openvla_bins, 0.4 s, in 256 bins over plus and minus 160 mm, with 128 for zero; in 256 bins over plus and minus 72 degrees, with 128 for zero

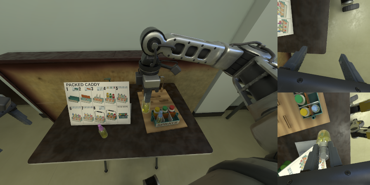R 34 20 386, -1 75 66, 11 66 -74, 21. L -392 129 286, 0 75 66, -12 65 -75, 75. Base. Head -19 41. Camera 527, 0 -75 -66

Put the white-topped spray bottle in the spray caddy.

198 117 144 128 128 128 0 128 128 128 128 128 128 175 128 128 128 128 128
